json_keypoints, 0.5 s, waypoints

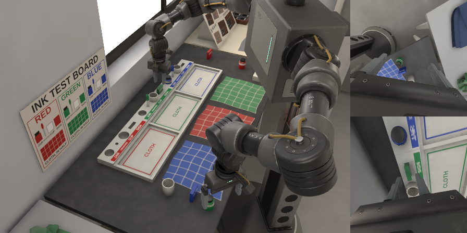R 470 -433 99, 0 0 -100, -86 51 0, 36. L 328 400 222, 0 0 -100, 94 33 0, 110. Base. Camera 535 998 1075, -8 -76 -65, -99 10 0
{"right": {"points": [469.8, -433.8, 219.2, 493.9, -447.4, 99.2, 446.0, -419.3, 99.2]}, "left": {"points": [328.3, 400.7, 341.6, 389.8, 422.0, 221.6, 267.2, 378.8, 221.6]}, "base": [0.0, 0.0, 0.000]}

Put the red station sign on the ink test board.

{"right": {"points": [400.0, -462.3, 246.2, 424.2, -476.1, 126.2, 376.3, -448.0, 126.2]}, "left": {"points": [327.8, 400.8, 341.7, 389.3, 422.2, 221.8, 266.7, 378.9, 221.7]}, "base": [0.0, -0.1, 0.000]}
